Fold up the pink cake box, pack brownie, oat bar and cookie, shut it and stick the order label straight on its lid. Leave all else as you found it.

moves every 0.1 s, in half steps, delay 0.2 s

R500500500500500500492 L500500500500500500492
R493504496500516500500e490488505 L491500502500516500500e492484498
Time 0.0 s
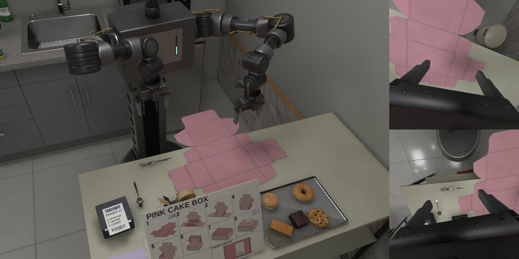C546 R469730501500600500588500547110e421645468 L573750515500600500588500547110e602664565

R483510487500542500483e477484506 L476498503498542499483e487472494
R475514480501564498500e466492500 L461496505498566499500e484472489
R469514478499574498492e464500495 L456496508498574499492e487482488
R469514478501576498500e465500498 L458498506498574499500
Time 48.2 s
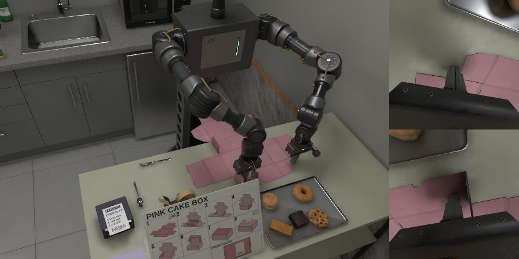C546 R571794463500600500408500460000e519694477 L632795490500600500409500459000e653692537

L483500493
L490498493
L490494493
L492490493499500504500
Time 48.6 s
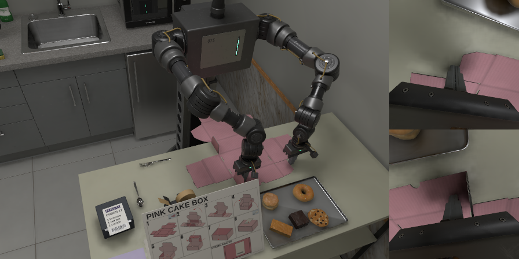C546 R571795463500600500408500460000e520694477 L630795490500600500409500459000e651692536

L492484493495500509500
L491482495492500519500
L489478495488502528500
L487476494485502535500
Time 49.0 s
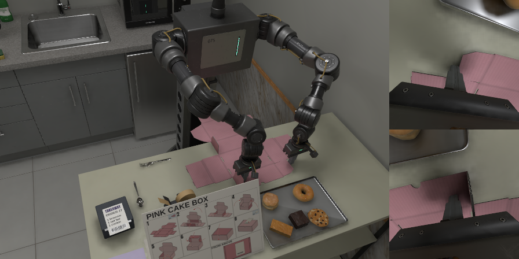C546 R571795463500600500408500460000e520694477 L629793489496600498409496459000e654691538

L484474491482500539500
L478472489481500542500
L471472485480500544500
L463476483482500540500
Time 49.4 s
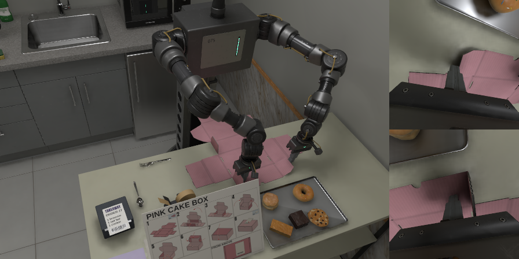C546 R571795463500600500408500460000e520694477 L628789489478597490412475460000e665692547

L458484479486500533500
L452492477493500517500
L447500476504502495500e465490458
L439506473511502476500
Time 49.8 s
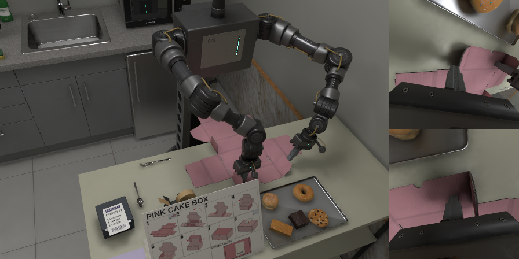C546 R571795463500600500408499460000e520694477 L623784486456588480420452464000e670696553

L440510471516500467500
L447508474514500469500
L456516480512500472500
L463526483508500480500
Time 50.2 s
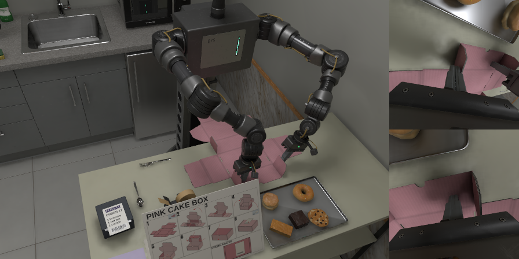C546 R571795463500600500408500460000e520694477 L612785481471595487413468462000e657691540

L469532484506500487500
L477536487
L486538492501500496500
L493532496
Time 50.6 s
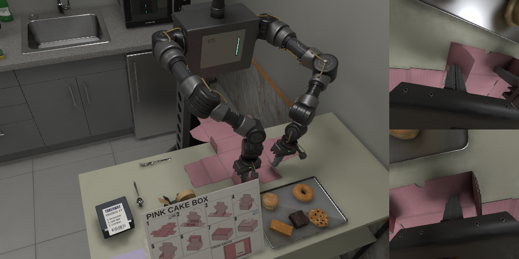C546 R571795463500600500408500460000e520694477 L605790478480598491411478461000e646693532

L498522499
L502490499504500495500
L504454501508500486500
R500506500 L504420499511500476500
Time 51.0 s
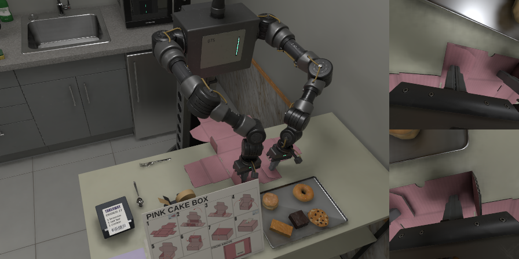C546 R571795463500600500408500460000e520694477 L605793478482598492410480460000e644695531

R498500499 L502404501513500470500
R498476499 L508404502510500474500
R500434500e490448491 L519416512507500485500
R500398500e484418491 L536432525
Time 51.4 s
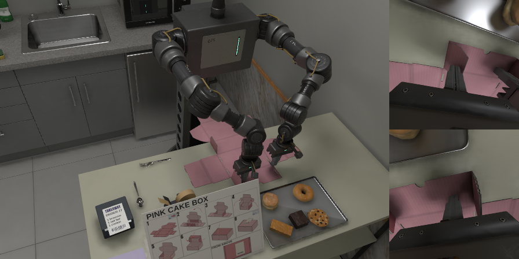C546 R570794463500600500408500460000e519693477 L605778478498600499409497460000e636682527

R498380501 L552452541
R475396499 L562472550
R443420489 L564482551e563476542
R410450481 L563486548
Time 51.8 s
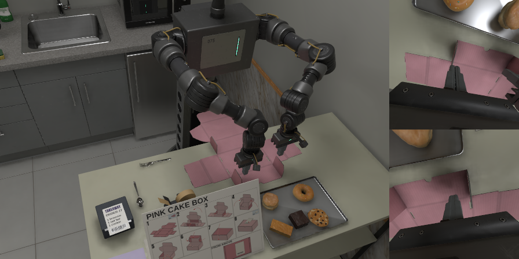C546 R569774463500600500408500460000e515678475 L614768485500600499409500459000e644674532

R390468477 L561486547
R384478478 L562488552
R387480481 L564486552
R391480482 L564488552
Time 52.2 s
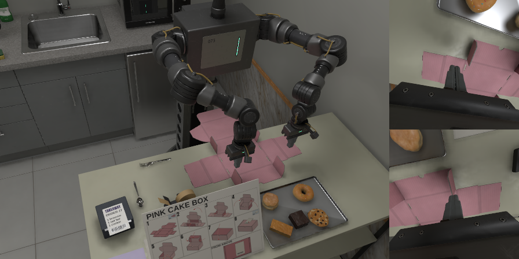C546 R554767460500600500408500460000e496672470 L624765492500600500409500459000e656671541

R395480481 L559488547
R415486485 L545492537
R445492490e453486503 L530494524
R476498497 L515498513
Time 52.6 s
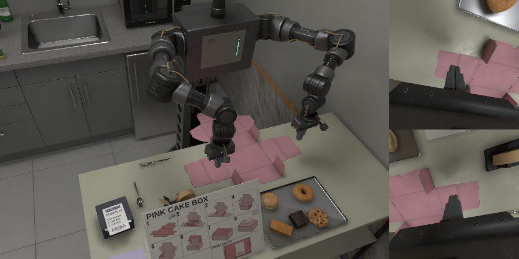C546 R532763456500600500408500460000e477669469 L637763503500600500409500459000e666669551

R494498498
hold
hold
hold
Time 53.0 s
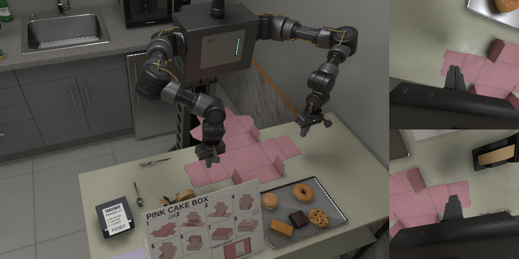C546 R529762455500600500408500460000e475667469 L639763504500600500409500460000e667669552

hold
L500500500
R486512506 L507512512
R460534515 L513536533
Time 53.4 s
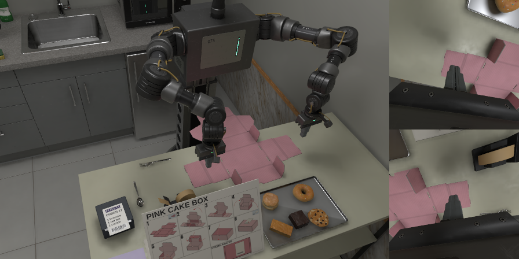C546 R529763455500600500408500460000e475667469 L638763504500600500409500459000e667669552

R434554524 L519556554
R425562528500502500500 L519564562500502500500e535536536
R425564528 L519564562e531534534
R427566526 L520568558500502500500
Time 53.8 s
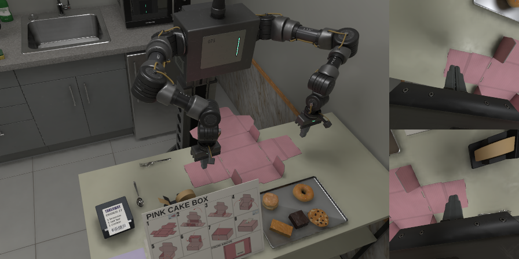C546 R521769458500600500408500460000e466672469 L641770510500600500409500459000e672674557

R439574521500502500500 L517576547
R458584515 L513582533
R476584510 L507580519
R491568503 L502564507
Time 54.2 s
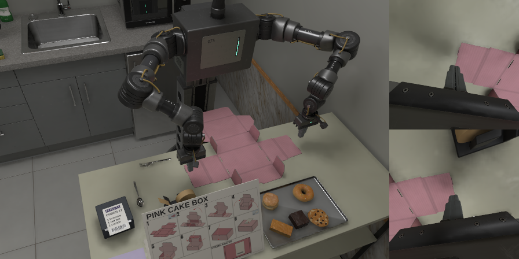C546 R508782463500600500408500461000e457682469 L644783521500600500408500461000e676683562

R498544499 L500544500
R500526500 L500528500
R503514503 L496514499
R509506505e504518499 L490506497
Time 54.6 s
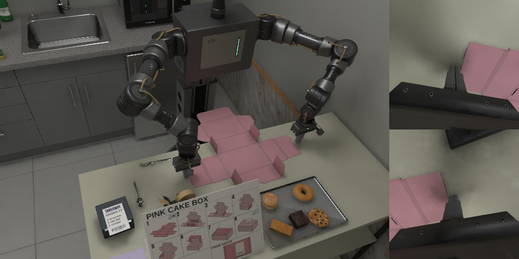C546 R506794463500600500408500461000e458689469 L645794522500600500408500461000e676690561

R513502506e504514499 L487500494
R511500503e504510499 L487502494
R509498505 L491502495
R510492503
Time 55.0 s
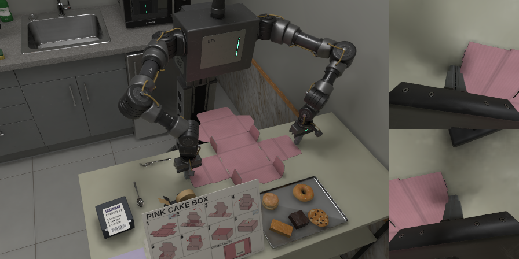C546 R507795464500600500408500461000e458691469 L643795521500600500408500461000e675690559

R510486503501500496500
R510482503502500492500
R511480503507500485500
R513478504509498476500
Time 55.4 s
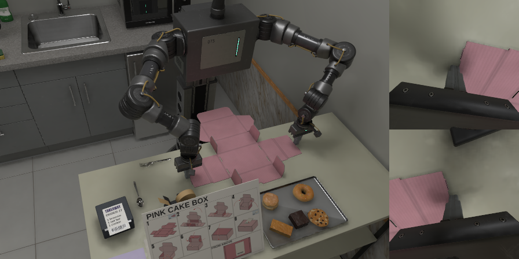C546 R508794464500600500408500462000e457690469 L643795521501600500408501461000e675690559

R515474505514500467500
R519468508516500459500
R524464509516500459500
R533460514516498459500 L498502499
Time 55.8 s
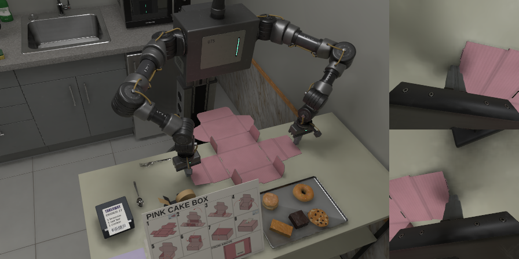C546 R509790465514599506409516462000e446690472 L643795521501600500408501461000e675690559

R543460517515498465500
R550462521513498470500 L500502500
R556472523507500485500
R558482524498500508500
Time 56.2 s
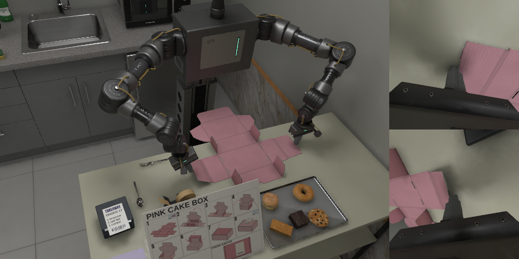C546 R514781467538591516416542465000e436690476 L643795522501600500408501460000e675690559

R560494524491500524500e591474462
R561504527486498533500
R558516524485498535500
R556516521485498535500
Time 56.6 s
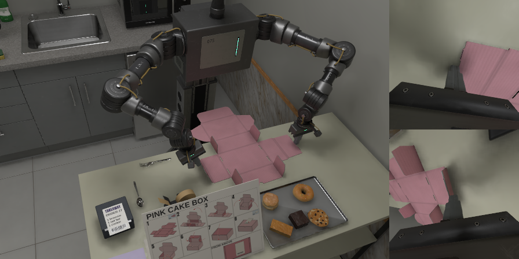C546 R524777471530595512412532464000e448686471 L643795522501600500408501460000e675690559

R551512519485500535500
R546516520485500537500
R539520516487500530500
R531522514
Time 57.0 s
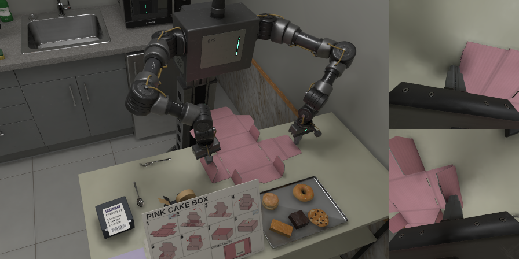C546 R532780475511599505408512462000e474684467 L643795522500600500408500460000e675690559

R519518508496500505500
R506510502
R481506492
R448514478
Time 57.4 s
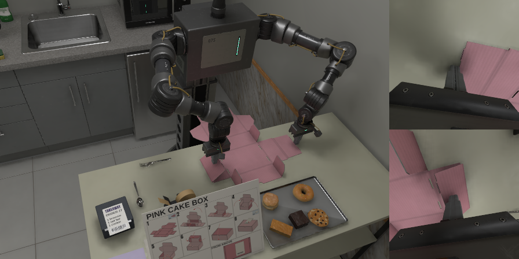C546 R538783477500600500408500461000e485685467 L643795522500600500408500461000e675690559

R429530471
R437550473e448524499
R461554482
R482548490
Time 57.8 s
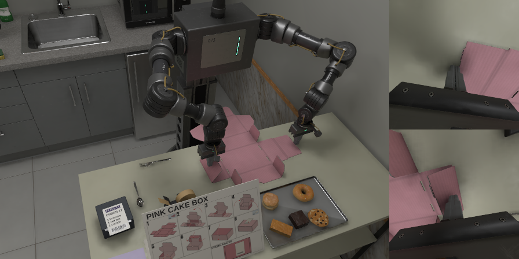C546 R529787473500600500408500461000e476688467 L643795522500600500408500461000e675690559

R497530497
hold
R500504500
hold
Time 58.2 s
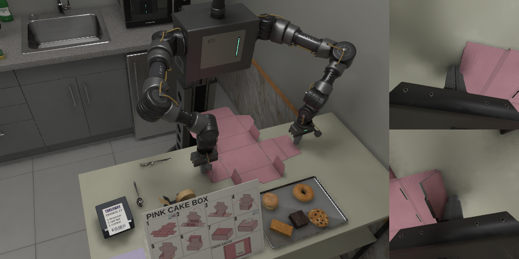C546 R525795471500600500408500461000e475692467 L643795522500600500408500461000e675690559

hold
hold
R507500504 L497500497
R513502506 L495500496
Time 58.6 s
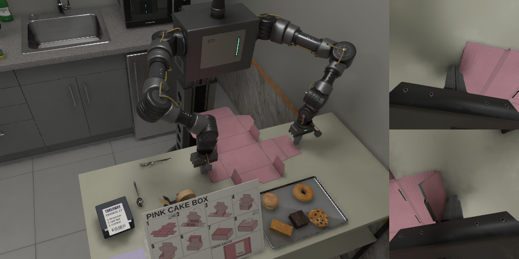C546 R525795471500600500408500461000e475692467 L643795522500600500408500461000e675690559

R513502506 L495496496
L495490496
L495484496499500504500
L493482496495500509500
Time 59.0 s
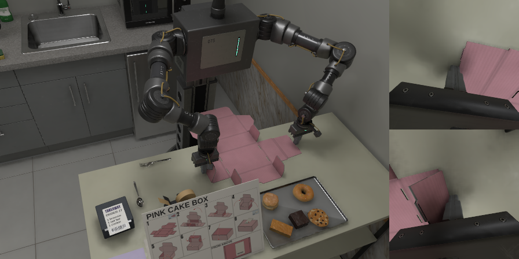C546 R526795472500600500408500461000e476692467 L643795521500600500408501461000e675690559

L491480495492500520500
L489476495487500530500e537496557
L485470493485500537500e541498571
L480466492482500540500e538498574
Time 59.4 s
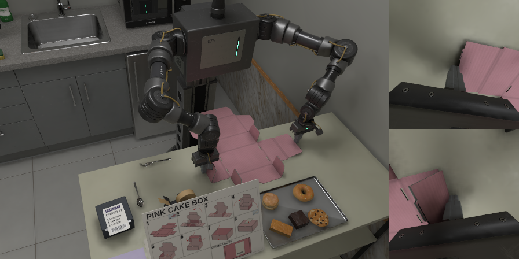C546 R526795472500600500408499461000e476692467 L642791521491600496409490461000e679689565

L472462488482500540500
R502502501 L465458483482502539500
L458462481486502533500
R501502498 L450466479491502524500
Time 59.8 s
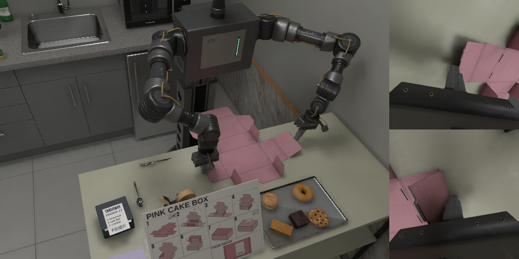C546 R526795472499600499408499461000e476692467 L639784520468594486414465463000e685688578

L444476477499500504500
L442486476507500483500
L441498474513500470500
L445500473514500467500
